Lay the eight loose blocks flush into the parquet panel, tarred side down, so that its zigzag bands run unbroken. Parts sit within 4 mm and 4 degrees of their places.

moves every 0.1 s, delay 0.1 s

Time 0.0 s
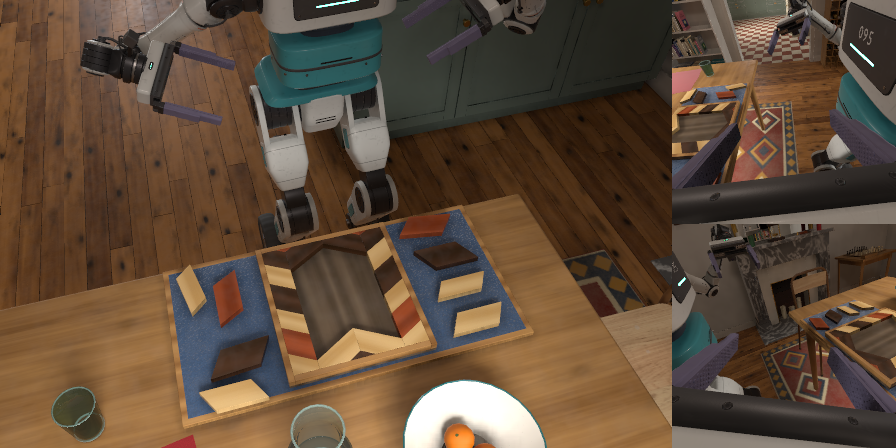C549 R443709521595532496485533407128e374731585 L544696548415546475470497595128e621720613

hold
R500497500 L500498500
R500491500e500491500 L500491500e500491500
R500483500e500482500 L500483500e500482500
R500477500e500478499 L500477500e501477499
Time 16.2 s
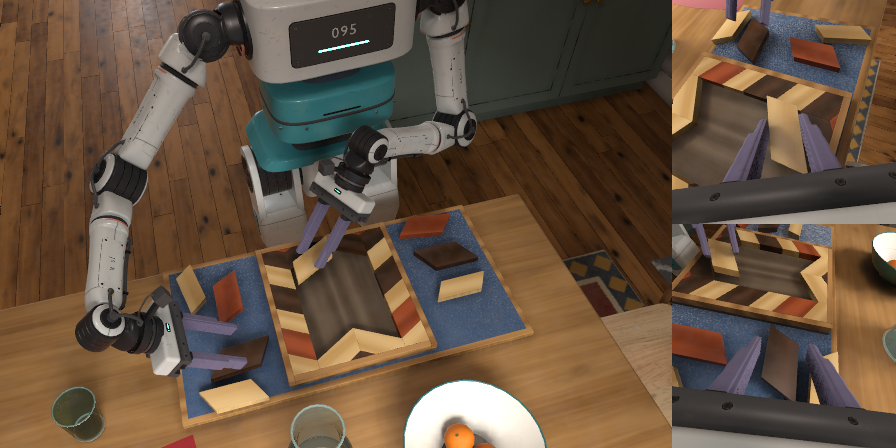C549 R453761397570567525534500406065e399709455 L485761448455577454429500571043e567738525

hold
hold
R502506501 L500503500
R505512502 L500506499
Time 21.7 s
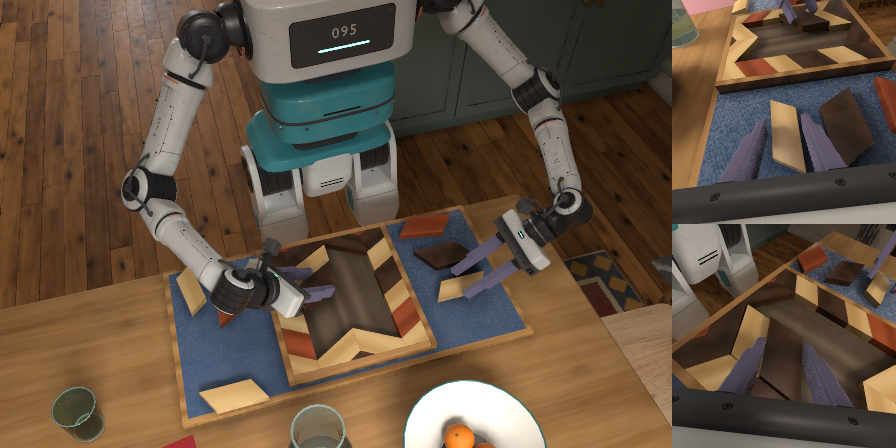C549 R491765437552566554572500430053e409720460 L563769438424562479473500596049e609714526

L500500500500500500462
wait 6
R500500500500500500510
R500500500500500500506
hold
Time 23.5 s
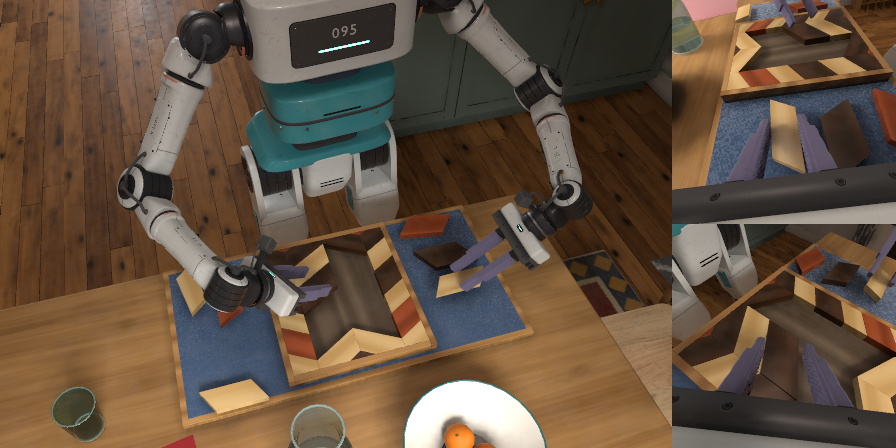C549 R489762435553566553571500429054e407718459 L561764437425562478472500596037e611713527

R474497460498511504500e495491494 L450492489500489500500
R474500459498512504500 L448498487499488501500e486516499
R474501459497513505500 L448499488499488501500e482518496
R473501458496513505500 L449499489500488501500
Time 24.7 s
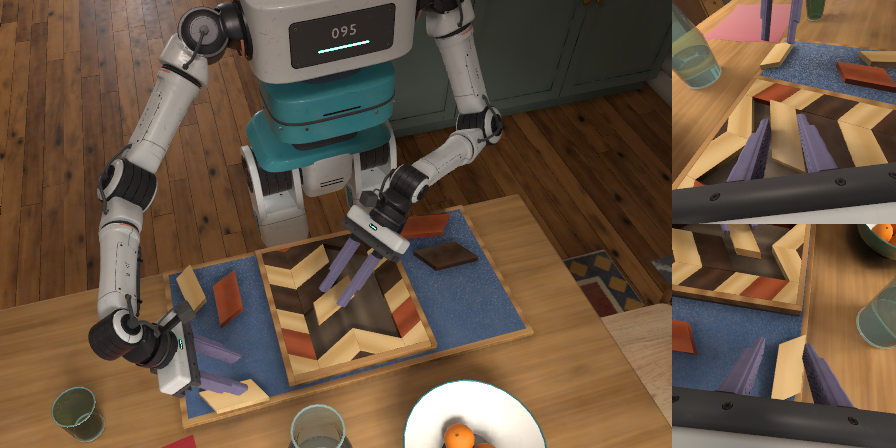C549 R454761381557580517527500404054e407703445 L495759422445562444429500571037e578732518

L495506500
R499501499 L500502501
hold
hold
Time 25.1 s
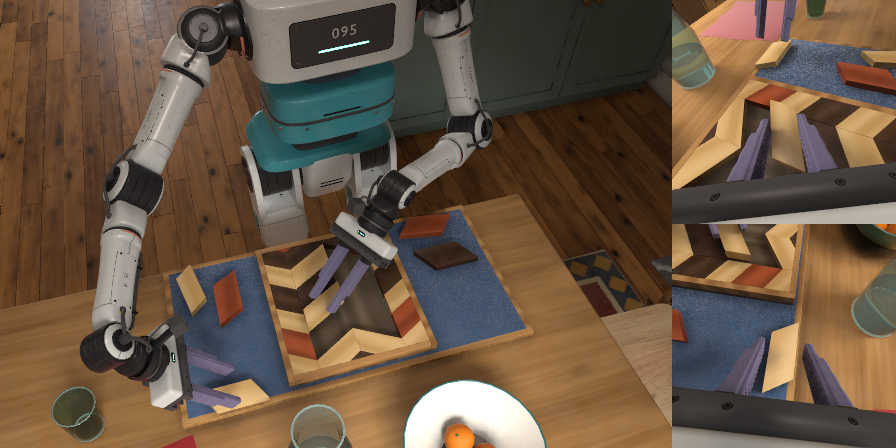C549 R452763378557581516527500404054e410701442 L492762421445562444429500570037e575733517

hold
R503505501500501500500 L501501499501499500500
R505510502 L502502498501499501500
R504513502 L501504499
R503513500 L500505500
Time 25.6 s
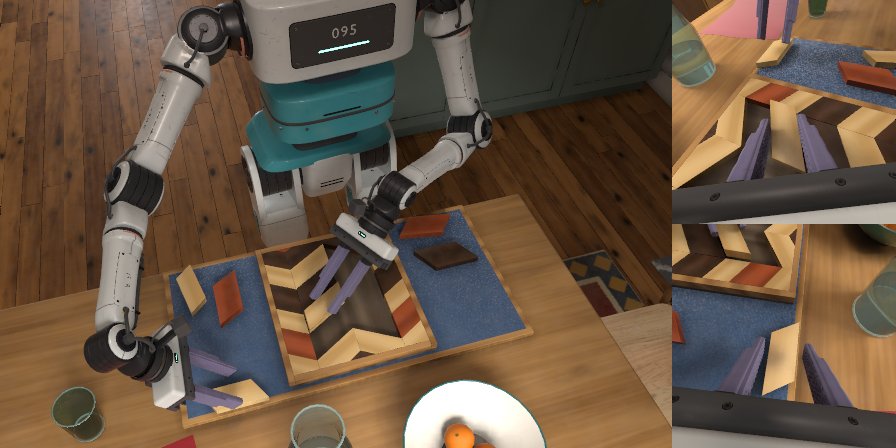C549 R453765379557581516526500404054e411702442 L492763421445562444428499570037e575733517

R502511500 L499505501
R500507500500500500460 L499505502
R499503500500500500460 L498504502
R500501499500500500460 L499503502
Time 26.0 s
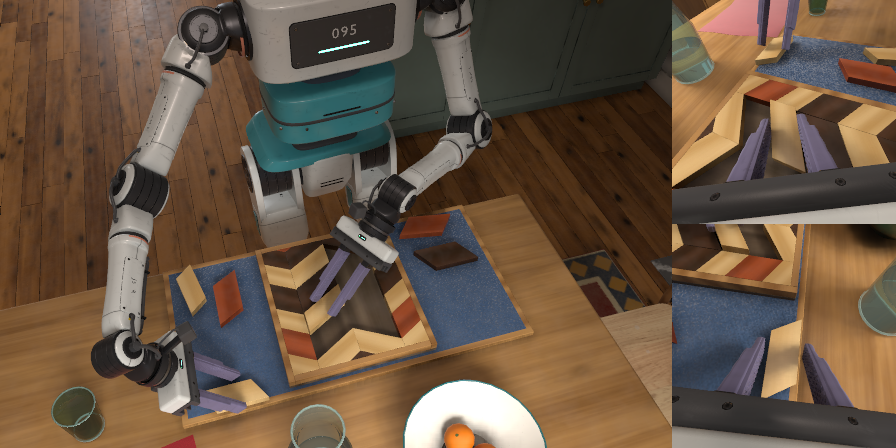C549 R454770379557581516526500404054e413703442 L492765421445562444428499570037e575734518

L499501501
hold
R500500500500500500490
R500500501500500500490
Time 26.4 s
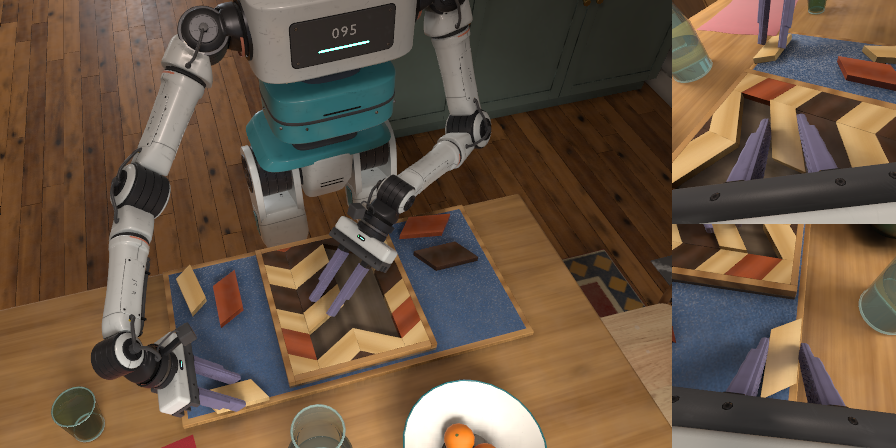C549 R454770378557581516526500404043e413702442 L492766422445562444428499570037e574734519

R500500501500500500490
R500500500
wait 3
L500500500500500500510
L500500500500500500506
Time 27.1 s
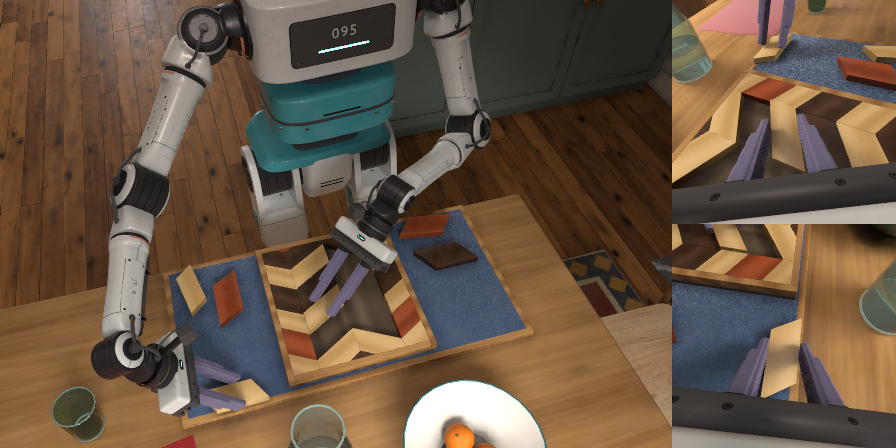C549 R454770379557581516526500404043e413703442 L492766422445562444428499570037e574734519

hold
hold
R501493501 L503495502
R502481502 L509486505501501500500
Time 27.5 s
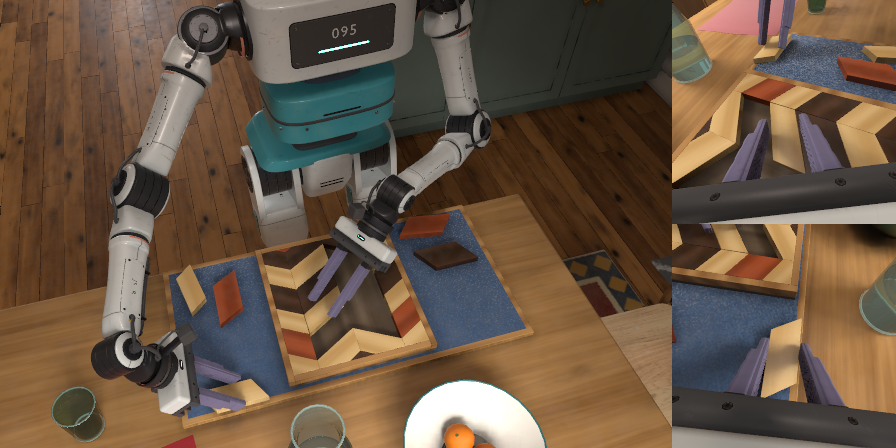C549 R454770379557581516526500404043e413703442 L492766422445562444428499570043e574734519

R506473509500502500500 L518483510501504500521
R514474520500505499500 L529488515500507500500
R521479529501506499500e474515528 L537493520500508499500
R526487536501507498500e477516530 L541496523500510499500
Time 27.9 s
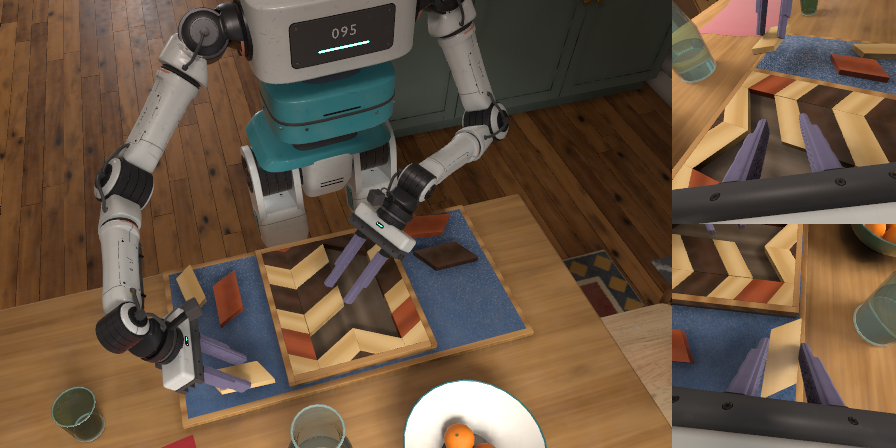C549 R458760385557581512521500402043e404705448 L502760427441563448433499574043e584731520

R530495540501508498500e478515531 L544499524500512500500
R531498542501508498500e481512530 L545501524500512500500e539477521
R532499542501508498500e484510528 L545501525501513499500e532477521
R531499541501509498500e487509526 L545500525501513499500
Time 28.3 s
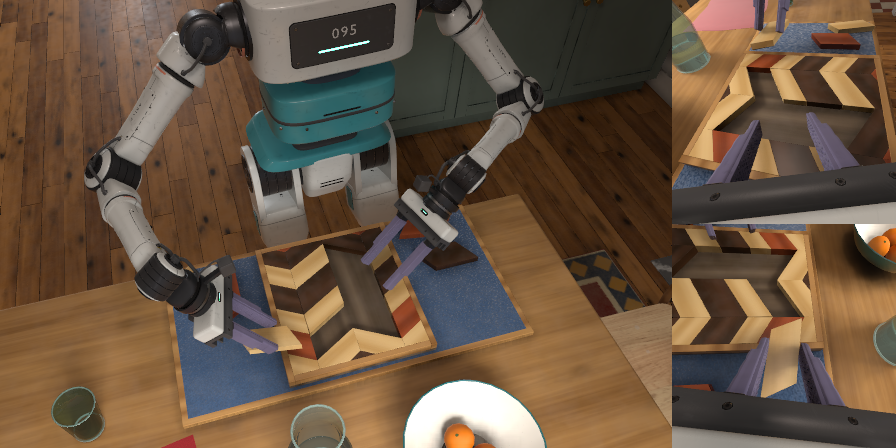C549 R471757402559580506509500400043e394711461 L522759438434563459447500585064e603722529

R531500541501510498500e490509525 L545500524500512499500
R531499541501510498500e493509523 L545500525500512499500
R531499542501509498500e498510521 L545501526501512500500
R530500542501509499500 L544502525501511500500
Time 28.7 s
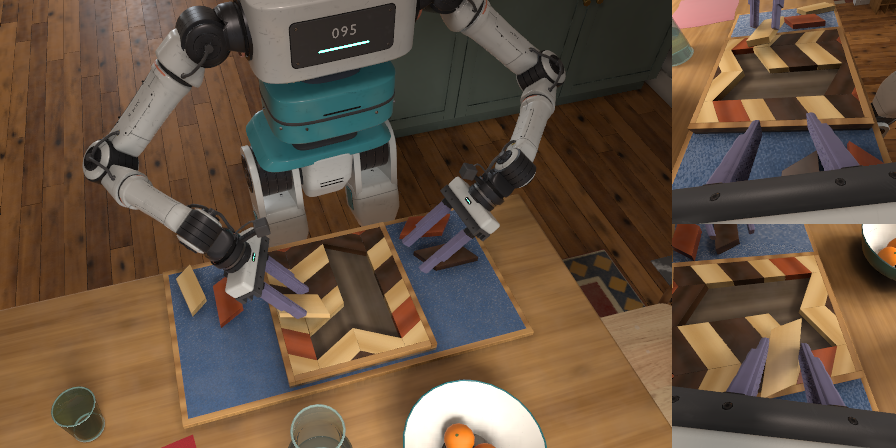C549 R485757421561579497493501400043e389715472 L542759449429564472464500593064e614712538

R530500541501509499500 L540503522500508500500
R530500541501508499500 L530507516500504499500
R530501541501507498500 L519509511
R529503540501506499500 L508505505
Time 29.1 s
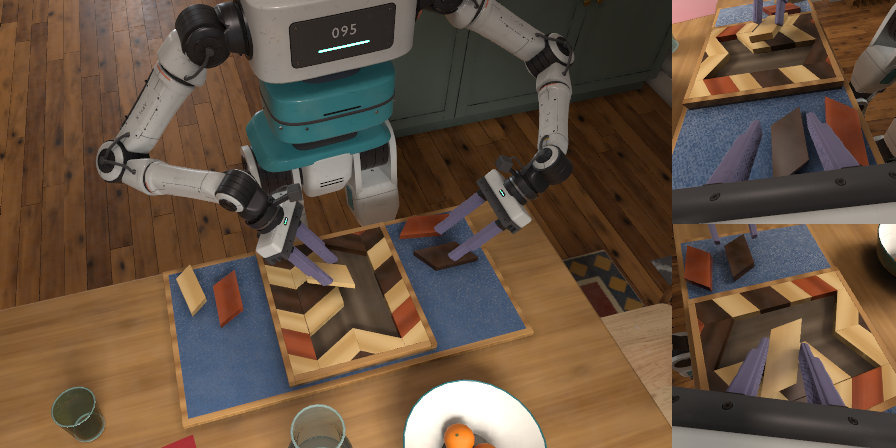C549 R498757440562578489480502402043e392721481 L557761458426565479473500596064e618706545

R526505536501504499500 L502502501
R519509525
R510511515500501500500
R504507506
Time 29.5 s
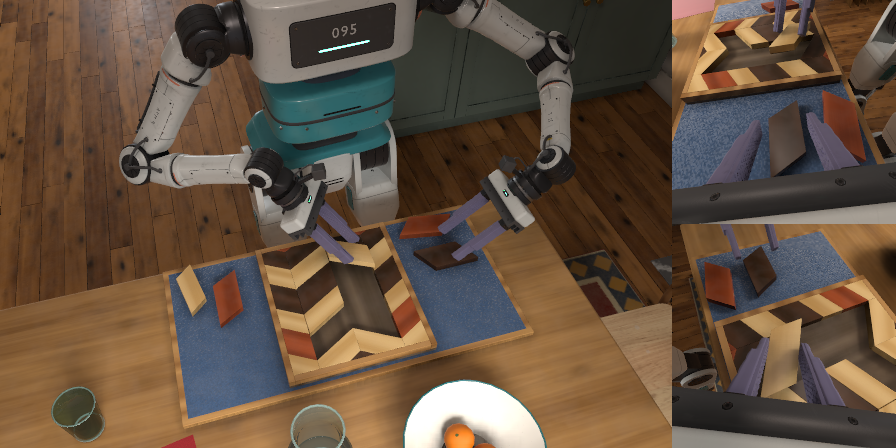C549 R508760453562577487475503403043e400729489 L559762459427565479473500596064e619705546

hold
hold
hold
hold
R499504500501499500500 L497504499500500501500
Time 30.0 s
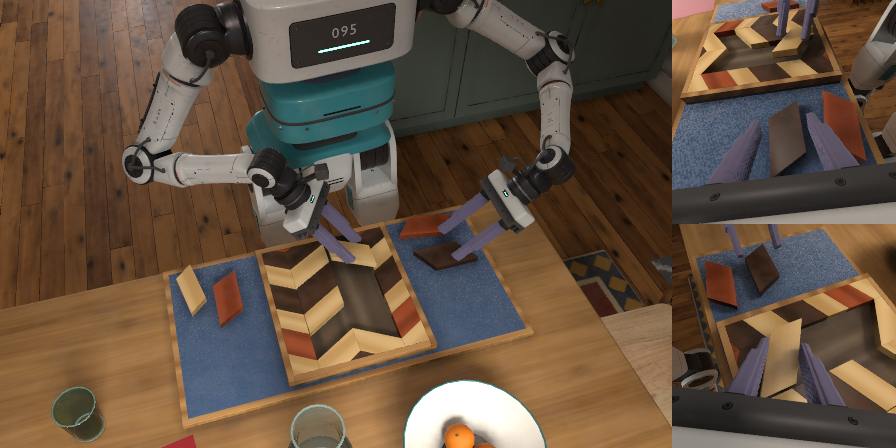C549 R509761454562577486475503403043e401730491 L559762459427565479473500596064e619705546

R498507501502499500500 L494510498500501501500
R499506501 L495514498
R499505501 L498514499
R499503501 L499511500
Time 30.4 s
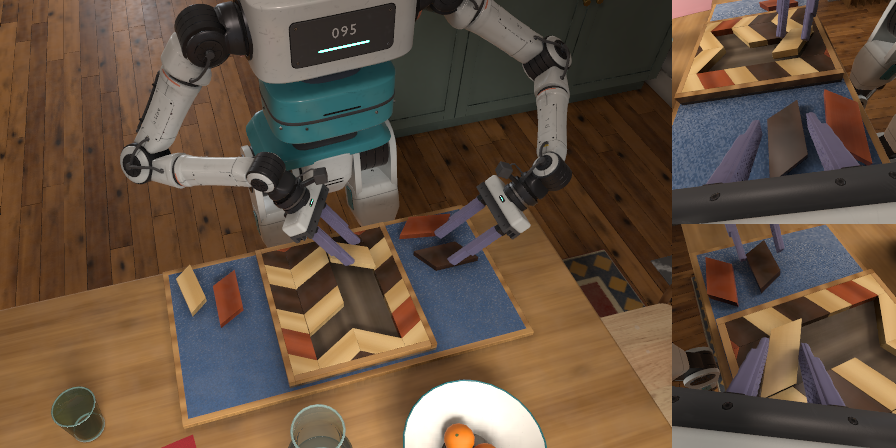C549 R508764454562578488476505403043e400730491 L557766458426564480474500597064e617708544

R498501500 L500508500500500500460
R498501500500500501500 L500504500500500500460
R499502501 L500501500500500500460
R500504501499500503500 L500500500500500500460
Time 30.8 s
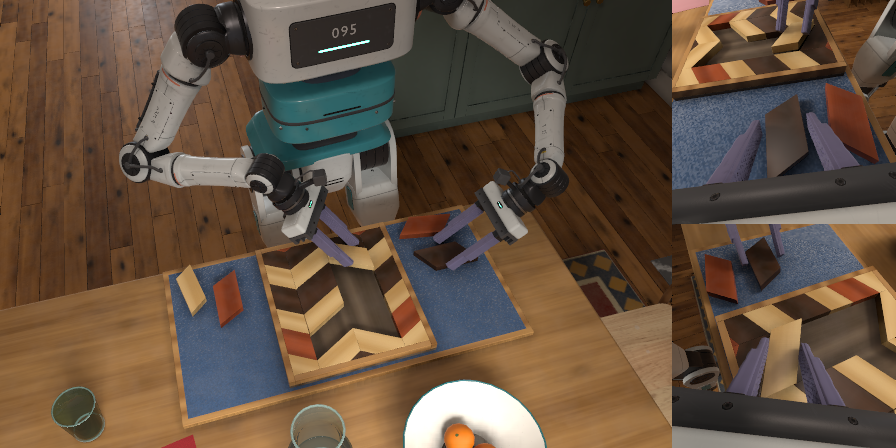C549 R508764454562578488476505403043e399729491 L557769458426564480474500597064e616709544

R500505501498500504500 L500500500500500500490
R501504501499500504500 L500500500500500500490
R501503501 L500500500500500500490
R500502501500500501500
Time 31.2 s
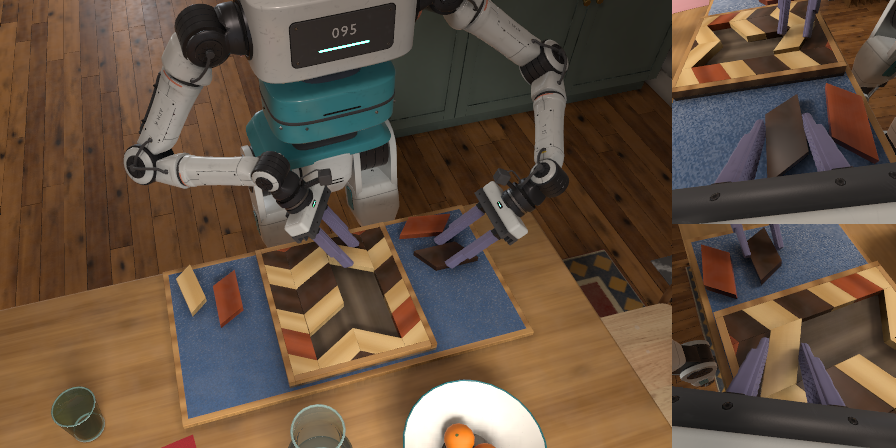C549 R508766455557581487475502403043e402731491 L557769458426564480474500597053e616709544

hold
hold
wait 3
R500500500500500500510
R500500500500500500506
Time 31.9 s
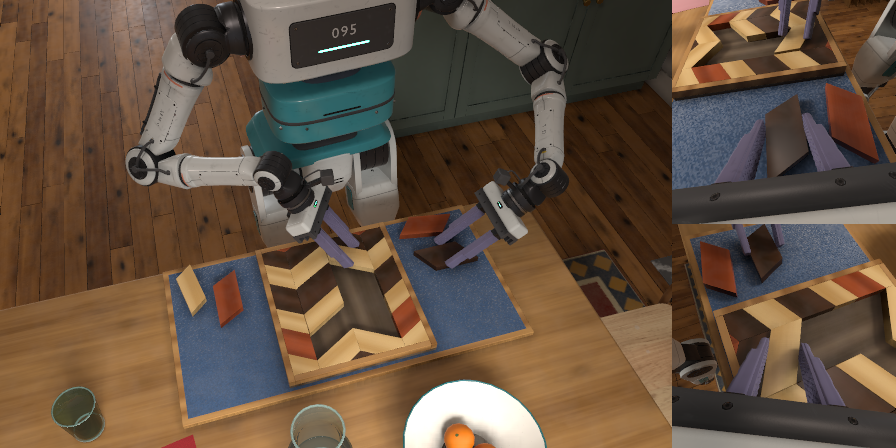C549 R508767455557581487475502403043e402731491 L557769458426564480474500597053e616709544

hold
hold
R497494498 L499494500
R491485495499502500500 L498483500
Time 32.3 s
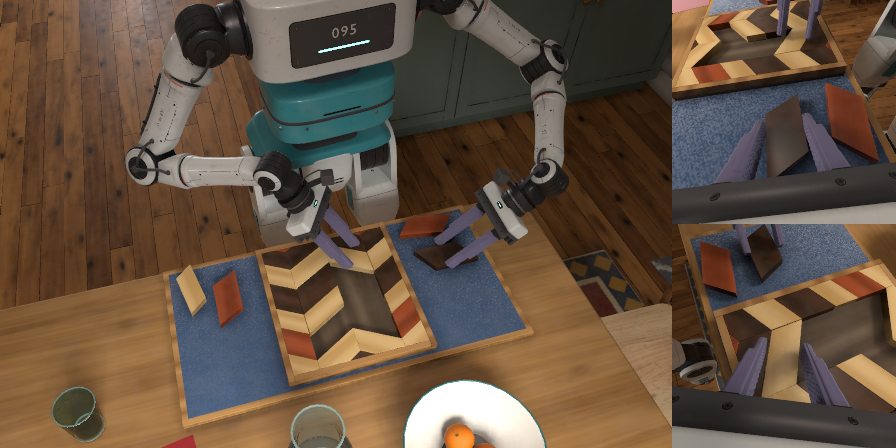C549 R508767455557581487475502403049e402731491 L557769458426564480474499597053e616709544

R484482483499505499500e490494497 L491475496500502499500
R480487465499507498500e487492495 L478474492500507499500
R480494452498509498500 L466479488501512499500
R483498447498510498500 L460488486501514499500
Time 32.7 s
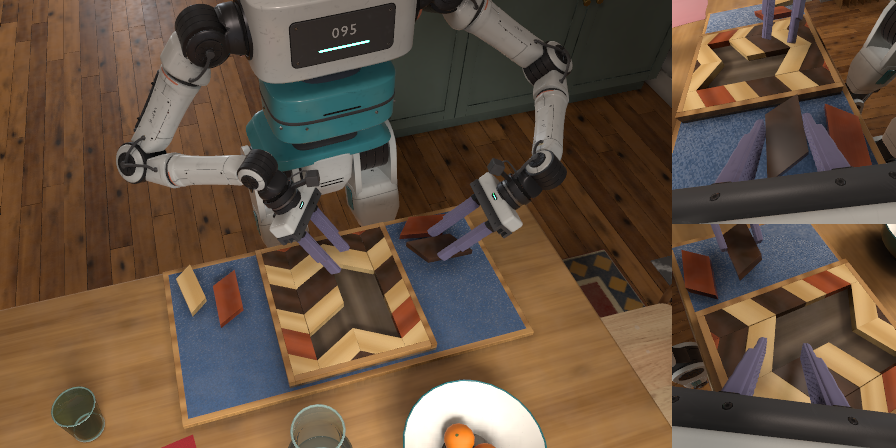C549 R501760444557580481467501405049e398728489 L550759456425565486481500598053e617708540

R485499446498510498500 L457496485501514499500
R486499446497510498500 L456499485500514498500
R483499447497511497500 L457500485500515498500
R478499448497513497500 L457500485501515498500
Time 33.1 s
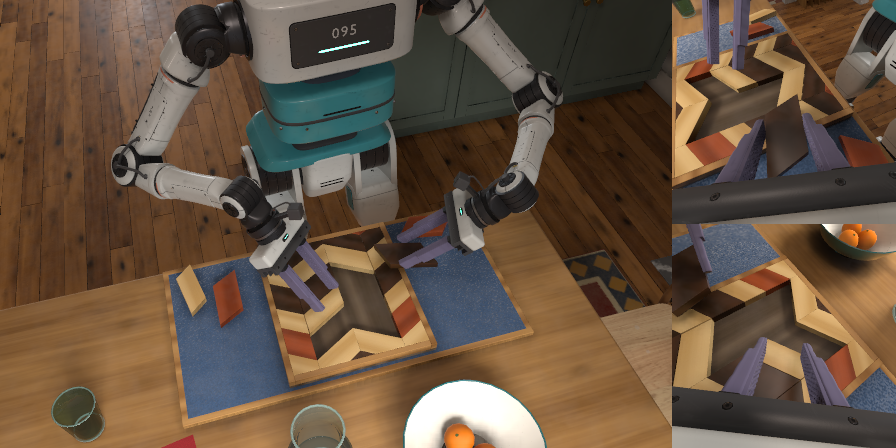C549 R494760420556577470453499412049e397726484 L531757449426567504504499600053e608713520

R469500460497515497500 L458502485501513498500
R458500479496516496500 L460504486500511498500
R452500500496516496500 L467506489499507499500
R453499517496514497500e475488554 L479510493499503500500
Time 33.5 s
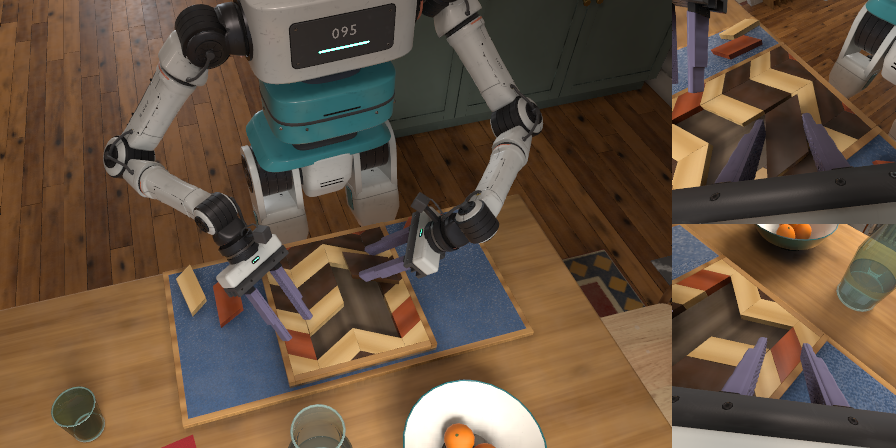C549 R478760406551572454434499425049e393724487 L512758442430568519523497597053e593713500

R456499528497511498500e479485560 L490510496
R458500533498510498500e483480563
R459501535498509498500e487474564
R460501536498508499500e494470565 L500500500
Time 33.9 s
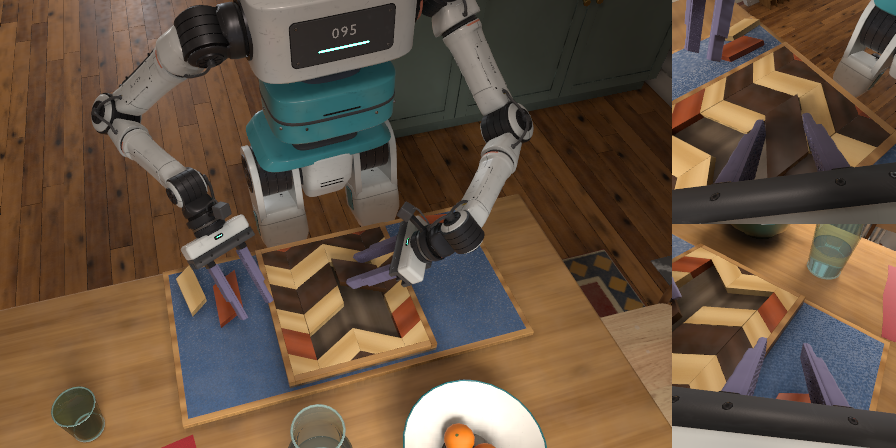C549 R459759418545568443422499437049e383717512 L508761441430568520524497597053e588714496

R460501536499508499500e507472568
R459501535499509498500e518473569
R457501531498509498500e522472560
R455501524498509499500e525477549
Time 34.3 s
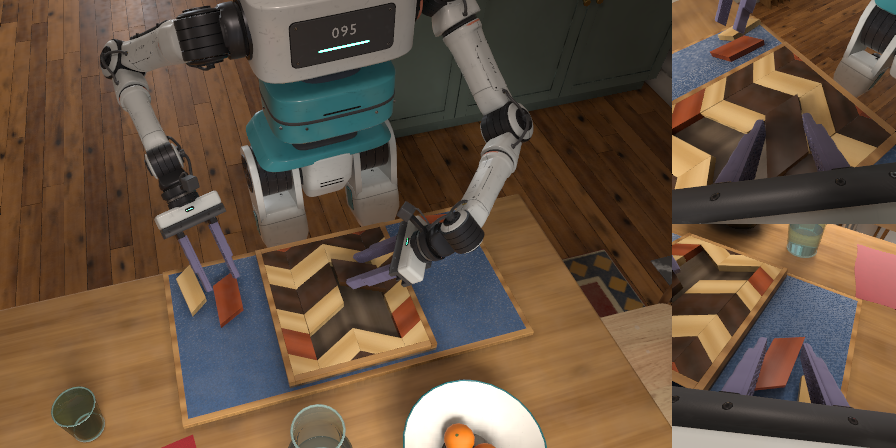C549 R443759432540566437416500446049e384704542 L508761441430568520524497597053e588713496

R459504515499507499500e525490533
R468507504e515501513
R481507498e504504501
R492504498e501503499
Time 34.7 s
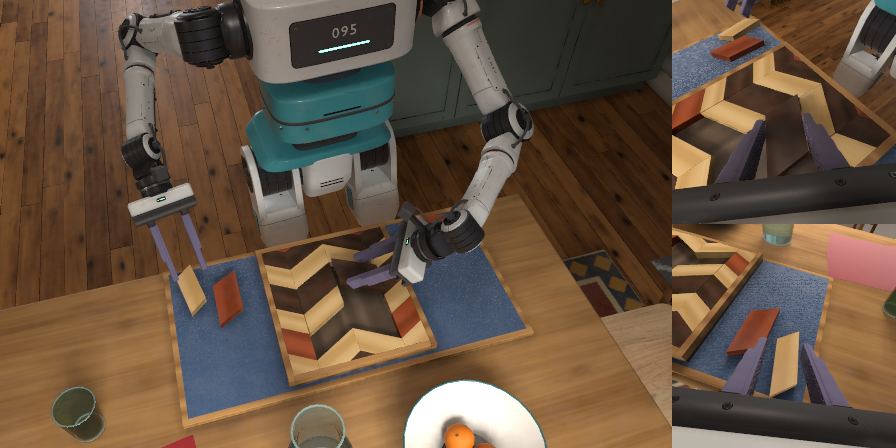C549 R424761439535564432411500454049e392697557 L508761441430568519524497597053e588714496

hold
hold
hold
R503504496e508512499 L499501501501501500500
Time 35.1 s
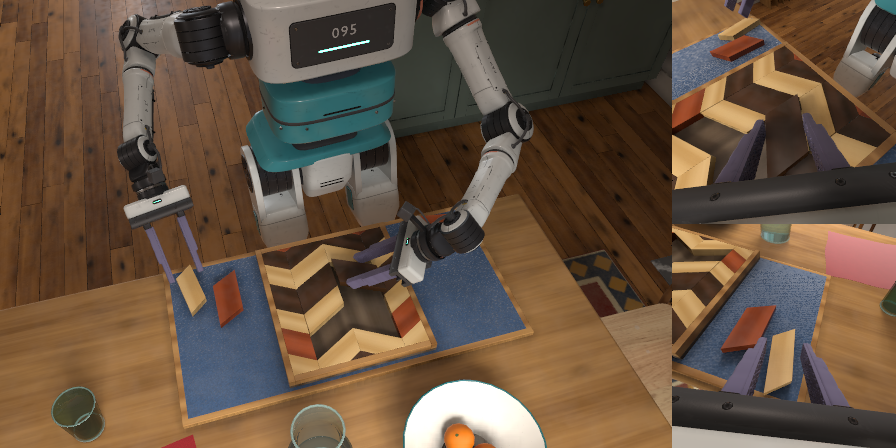C549 R423762438535564432411500454049e393698556 L508761441430568519524497597053e588713496

R504510493e516523498 L498503501502501500500
R503514494e518523498 L499504500
R502514497e518520499 L499504500
R501512499e515515500 L498503501
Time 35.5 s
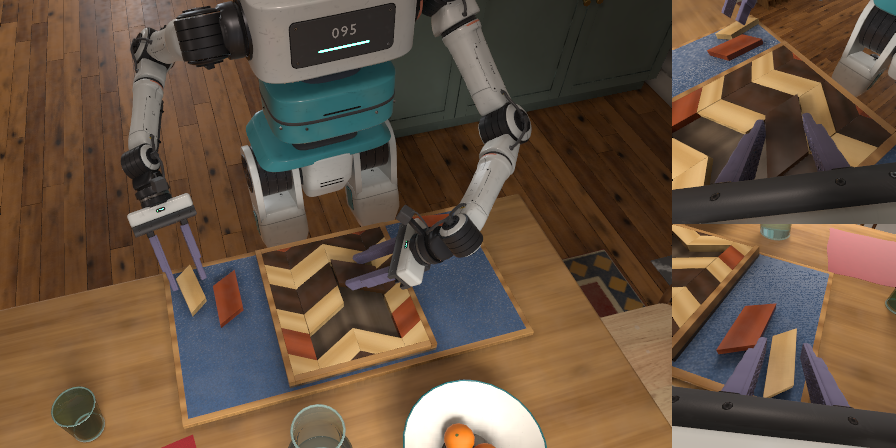C549 R424766436535564432411500454049e398706555 L508763441430568521525496597053e586713495

R500509499499500500460e511509500 L498502501
R500504500499500500460e506504500 L499501500500500501500
R500501500500500500460e502502500 L500502500
R500500500501500500461 L500503501499500503500
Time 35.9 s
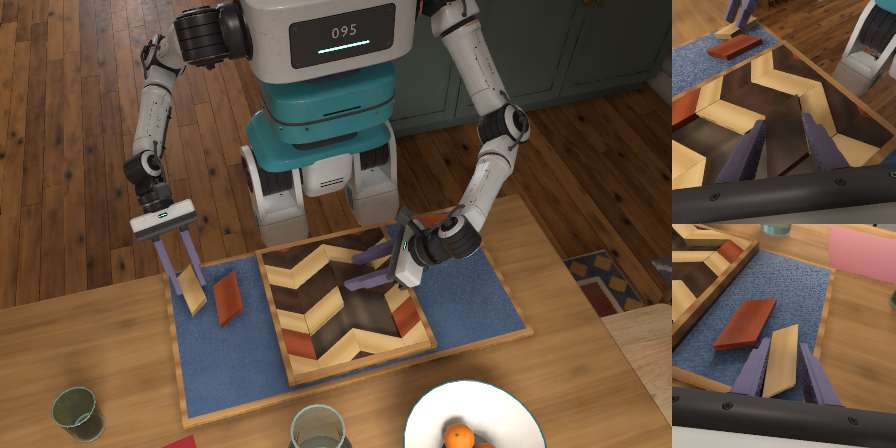C549 R424769436535564431411500454039e403710555 L507764441430568521525496597053e586714495

L500504502499500504500
L500504503499500503500
L500503502499500502500
L500501502500500502500
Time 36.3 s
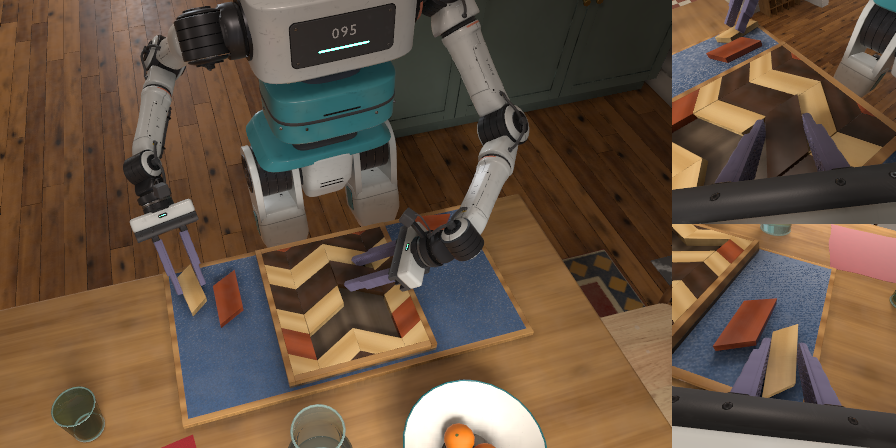C549 R424769436535564432411500454038e403710555 L507765442426565520525499597053e586716497

L501500501
hold
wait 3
L500500500500500500510
L500500500500500500506
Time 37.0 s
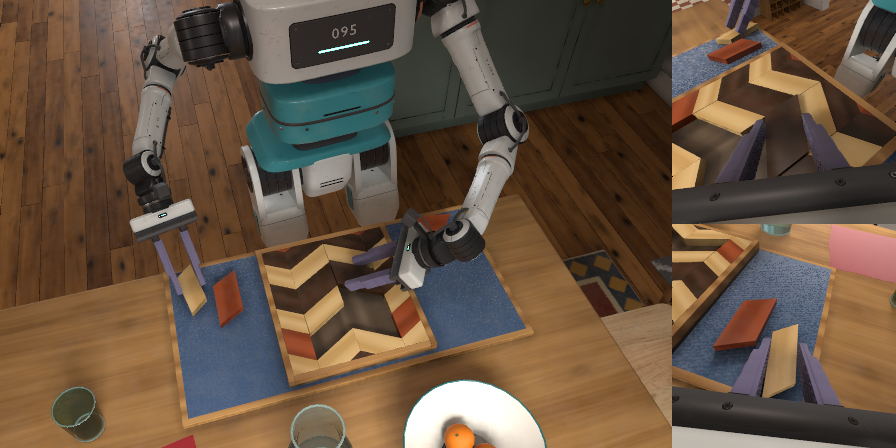C549 R424769436536564432411500454038e403710555 L507766443425563520525499597053e587716498

hold
hold
R501494500 L502495502
R503482500e509502503 L506487505500499499500
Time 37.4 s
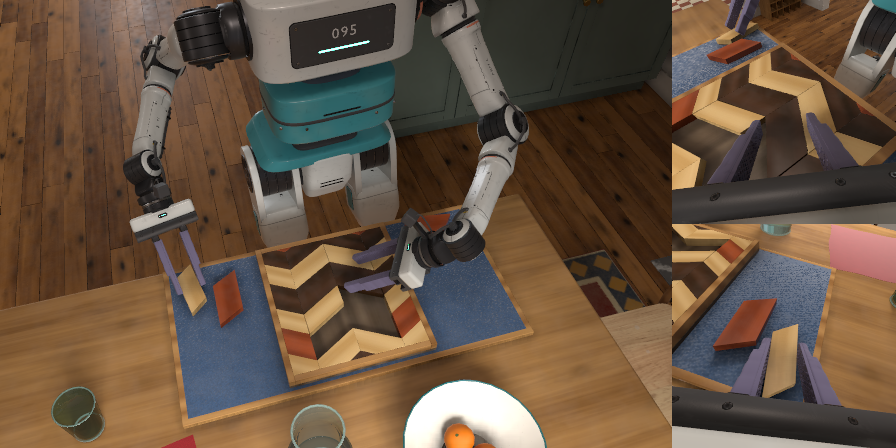C549 R424769436536564432411500454038e403710555 L507766443425563520525499597063e587716498

R511474494500498500500e511510497 L514483512500497499500
R524473483499495500500e500517483 L524487521500495500500
R533480473499493500500e492524468 L531493527500492500500
R537488467500492499500 L533496530500491499500
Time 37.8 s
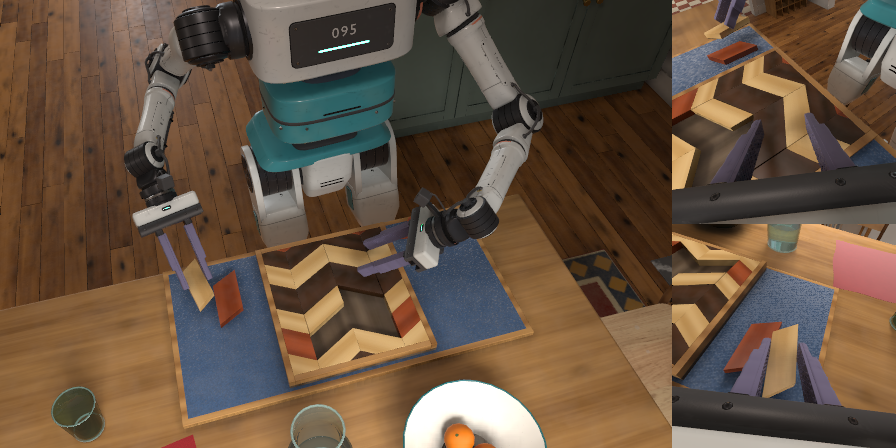C549 R432759431539564434414500449038e405714553 L516760450425565515519499598059e595716505

R538494465500493499500 L534499531500491499500
R537498464500493499500 L534500530500491499500
R537499464500493499500 L535500530500491500500
R537499464500493500500 L535500530500491500500
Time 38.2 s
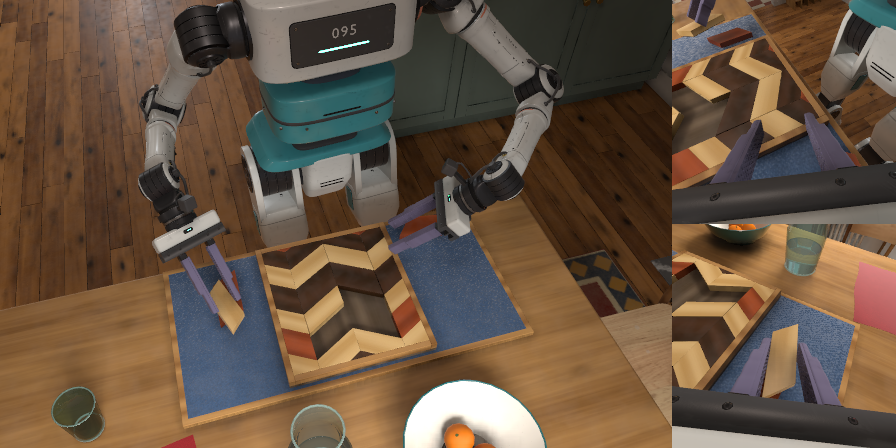C549 R449757415547564439420501440038e403727532 L531759463425566503504500600059e610713527

R537499464499493500500 L534501530500492499500
R537499465499492499500 L532502529500493499500
R538500467500492499500e514509451 L527505524500495500500
R540500469500491499500e518507452 L519509517
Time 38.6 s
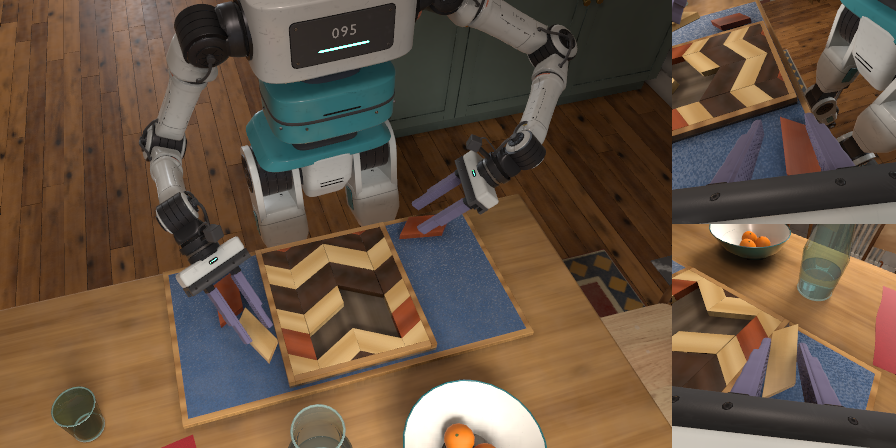C549 R465757399554563444427501431038e405734508 L546760476426567493491500600059e620703548

R544500476500489499500 L511508510
R547499488500486499500 L505504504
R545499507499484498500
R538500528499484498500
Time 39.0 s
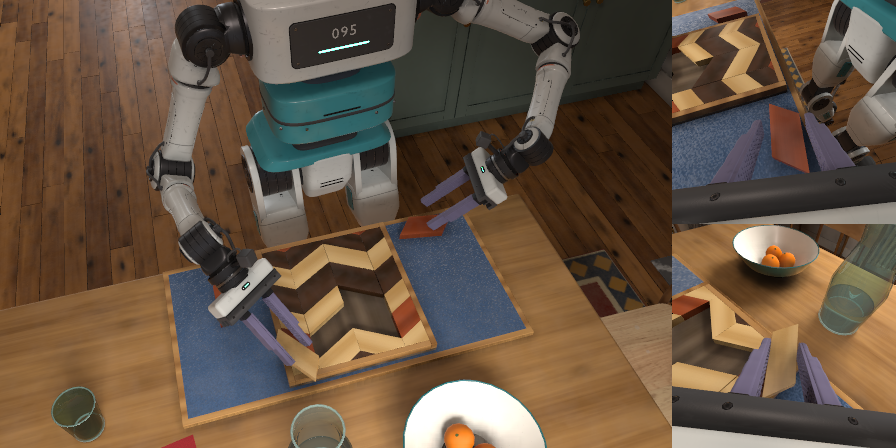C549 R485757391564563455442502419038e412735488 L550762480426567493491500600059e622699554

R530500543500486498500e500503513
R524500550500487499500e498503521
R522500551500488499500
R522500550500489499500
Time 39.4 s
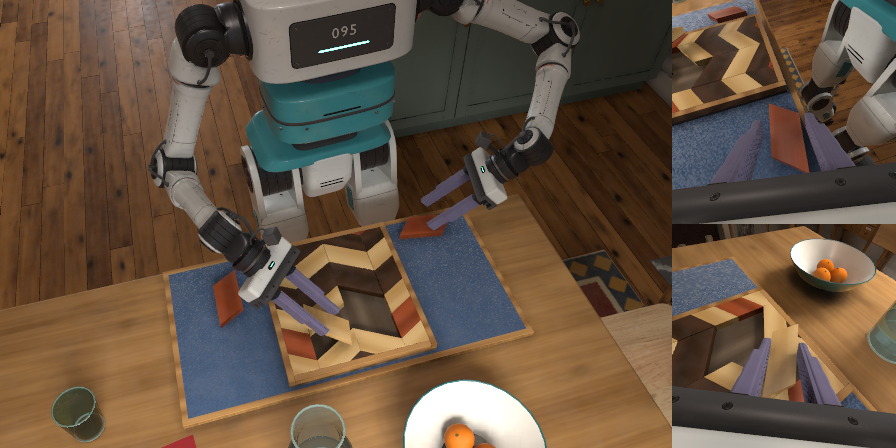C549 R498757410573561469460502409038e413736492 L550762480426567493491500600059e622699554

R526501543501489499500
R533503531501490499500
R533507517500493499500
R524511506
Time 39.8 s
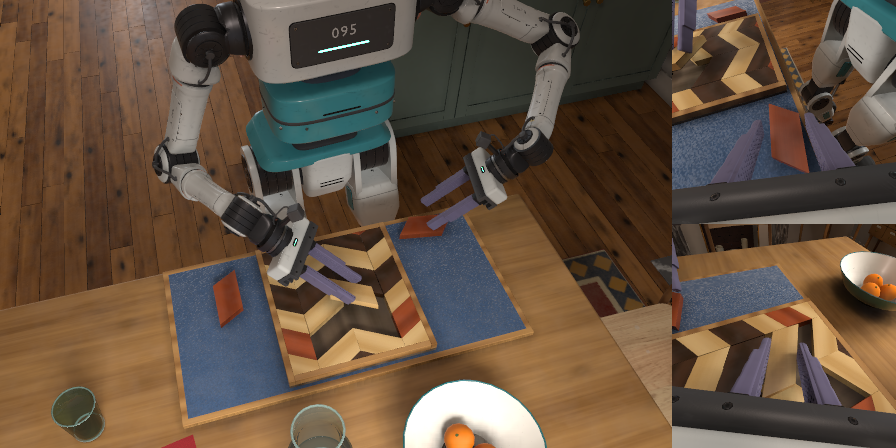C549 R509757426577561480473503404038e413737497 L550762480426567493491500600059e622699554

R513510500
R505505499
hold
hold
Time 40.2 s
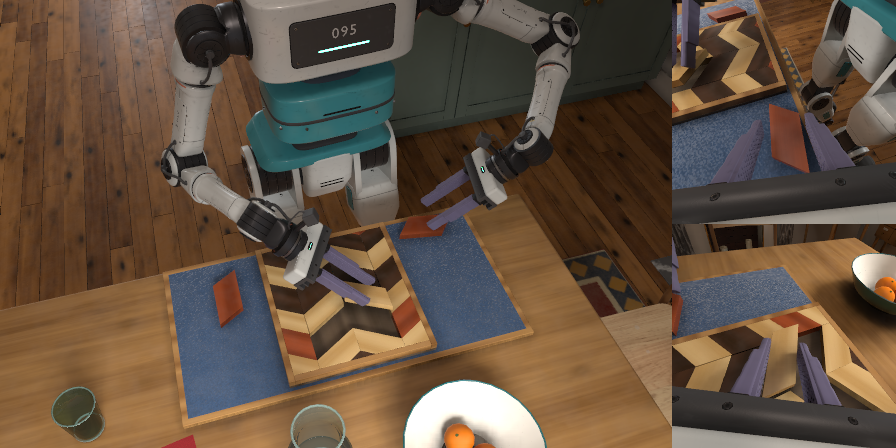C549 R516761427578560482475503403038e418738496 L550762480426567493491500600059e622699554

hold
R500502499501500499500e503501501 L497505500
R501505498502500499500 L494510500
R501506499 L495513500
R500504500 L498513500
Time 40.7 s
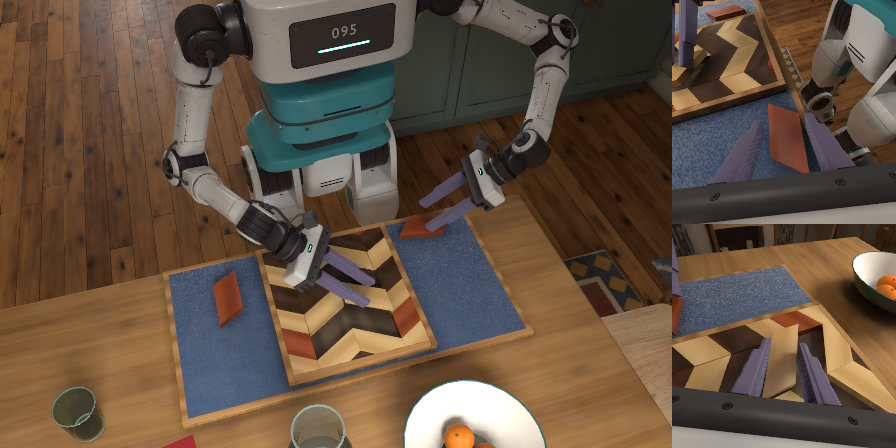C549 R516762427578560483475505403038e418739497 L548764480426567493491500600059e621700554

R498503501 L499510500
L499507500500499499460
R498501500 L500504500501499499460
R499502500499500501500 L500501500500500500460
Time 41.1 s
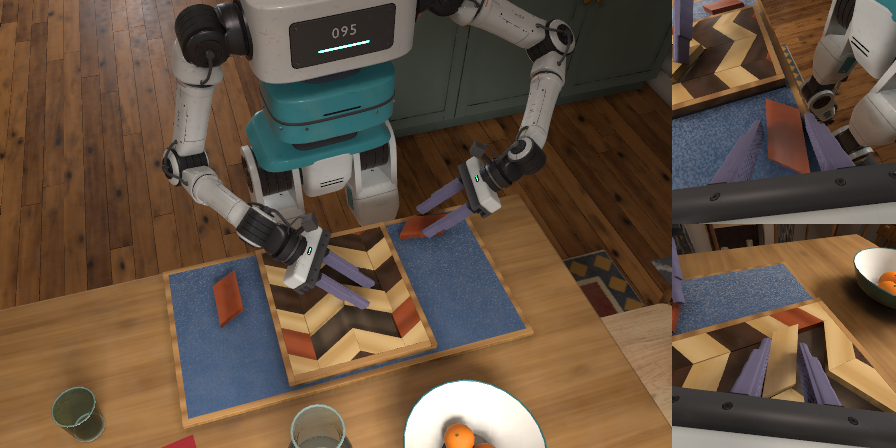C549 R515764427578560483475505403038e418739497 L548769480426567493490500600059e620702553

R500504501499500503500 L500500500500500500460
R501505502499500504500 L500500500500500500490
R501504502499500503500 L500500500500500500490
R500503503500500502500 L500500500500500500490
